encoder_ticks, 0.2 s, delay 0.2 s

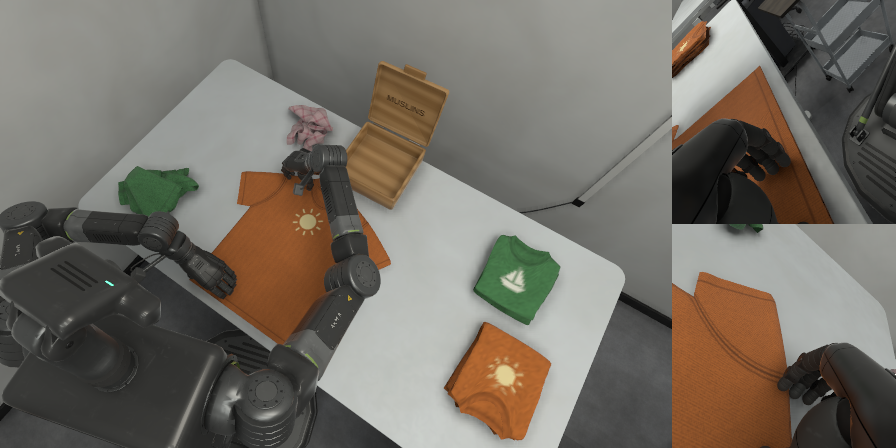R joints 70 15 -52 56 75 -68 -44, 637 -56 22, 1 0 -100, 35 94 0, 55, tips 15 12 124, 21 82 126, 4 82 125, -12 82 122, -28 84 109. L joints 64 47 -79 130 81 -61 -33, 278 60 21, 0 0 -100, 31 95 0, 55, tips 15 -12 124, 21 -82 125, 4 -82 125, -12 -82 121, -27 -84 109. Torso joints 190. Base. Camera 91 -338 1072, 39 12 -91, 28 -96 -1
2844,2219,1459,2685,2900,1273,1544,55,15,12,124,21,82,126,4,82,125,-12,82,122,-28,84,109,2774,2582,1151,3526,2973,1352,1675,55,15,-12,124,21,-82,125,4,-82,125,-12,-82,121,-27,-84,109,190,0,0,2048

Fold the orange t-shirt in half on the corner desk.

2840,2217,1459,2680,2900,1277,1538,54,15,13,124,21,83,125,4,82,125,-12,82,122,-28,85,109,2771,2581,1149,3523,2970,1355,1673,54,15,-12,124,21,-82,125,4,-82,125,-12,-83,121,-27,-85,109,190,0,0,2048
